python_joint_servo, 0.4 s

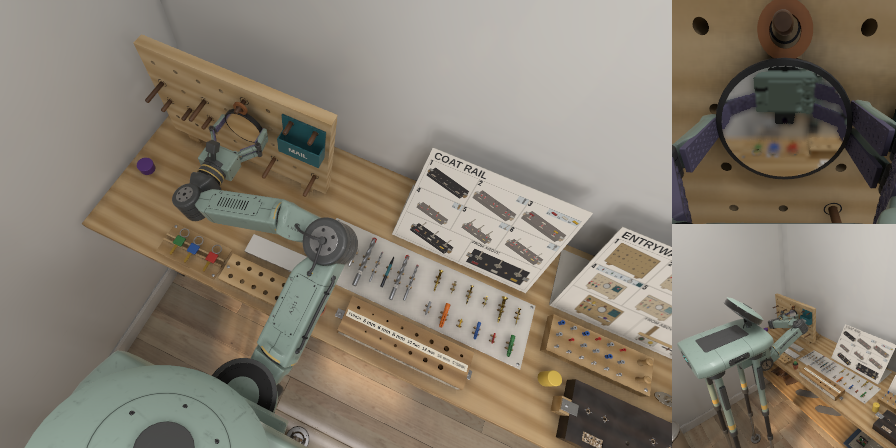R joints 10 116 -99 114 -157 97 108, 780 328 244, 100 2 0, 2 -100 0, 108. Torso joints 557. Base. Camera 278 -110 1100, 39 11 -92, 43 -90 7
arm.servo_j([0.179, 2.016, -1.733, 1.995, -2.740, 1.696, 1.886])
arm.gripper.move(0.108)
torso.move(0.557)
base.move(0.000, 0.000, 0.000)

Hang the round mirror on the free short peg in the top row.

arm.servo_j([0.179, 2.016, -1.733, 1.994, -2.741, 1.695, 1.886])
arm.gripper.move(0.120)
